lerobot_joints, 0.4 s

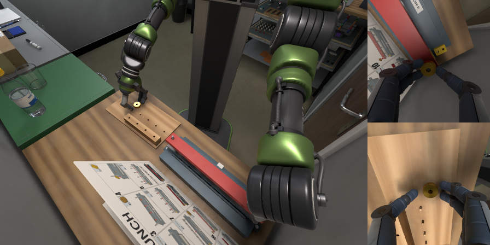R joints 2 -29 106 -17 -39 -153, 320 -249 27, 0 0 -100, -95 32 0, 40, tips 0 -29 146, 12 28 147, -12 28 147. L joints -1 28 61 -35 -109 -63, 595 269 130, 0 0 -100, -51 86 0, 20, tips 0 20 145, 12 -18 147, -12 -17 146. Torso joints 812. Base. Camera 733 97 604, -55 -17 -82, -33 95 2
{"right_j1.pos": 1.7, "right_j2.pos": -29.4, "right_j3.pos": 105.7, "right_j4.pos": -17.4, "right_j5.pos": -38.8, "right_j6.pos": -153.3, "right_grip.pos": 31, "right_thumb_x.pos": 0.0, "right_thumb_y.pos": -28.8, "right_thumb_z.pos": 145.6, "right_index_x.pos": 11.5, "right_index_y.pos": 28.0, "right_index_z.pos": 146.7, "right_middle_x.pos": -11.5, "right_middle_y.pos": 27.6, "right_middle_z.pos": 146.7, "left_j1.pos": -1.4, "left_j2.pos": 27.9, "left_j3.pos": 60.5, "left_j4.pos": -35.3, "left_j5.pos": -108.6, "left_j6.pos": -63.3, "left_grip.pos": 16, "left_thumb_x.pos": 0.0, "left_thumb_y.pos": 20.2, "left_thumb_z.pos": 144.9, "left_index_x.pos": 11.5, "left_index_y.pos": -17.6, "left_index_z.pos": 146.9, "left_middle_x.pos": -11.5, "left_middle_y.pos": -17.2, "left_middle_z.pos": 146.1, "t1.pos": 811.6, "forward.pos": 0.0, "left.pos": 0.0, "turn_left.pos": 0.0}

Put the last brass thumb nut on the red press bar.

{"right_j1.pos": 1.7, "right_j2.pos": -29.3, "right_j3.pos": 105.3, "right_j4.pos": -17.6, "right_j5.pos": -38.5, "right_j6.pos": -153.0, "right_grip.pos": 30, "right_thumb_x.pos": 0.0, "right_thumb_y.pos": -26.4, "right_thumb_z.pos": 145.6, "right_index_x.pos": 11.5, "right_index_y.pos": 25.7, "right_index_z.pos": 146.7, "right_middle_x.pos": -11.5, "right_middle_y.pos": 25.3, "right_middle_z.pos": 146.8, "left_j1.pos": -1.4, "left_j2.pos": 28.1, "left_j3.pos": 60.0, "left_j4.pos": -35.3, "left_j5.pos": -108.3, "left_j6.pos": -63.1, "left_grip.pos": 4, "left_thumb_x.pos": 0.0, "left_thumb_y.pos": 12.0, "left_thumb_z.pos": 142.6, "left_index_x.pos": 11.5, "left_index_y.pos": -10.5, "left_index_z.pos": 144.8, "left_middle_x.pos": -11.5, "left_middle_y.pos": -12.3, "left_middle_z.pos": 144.5, "t1.pos": 811.4, "forward.pos": 0.0, "left.pos": 0.2, "turn_left.pos": 0.0}
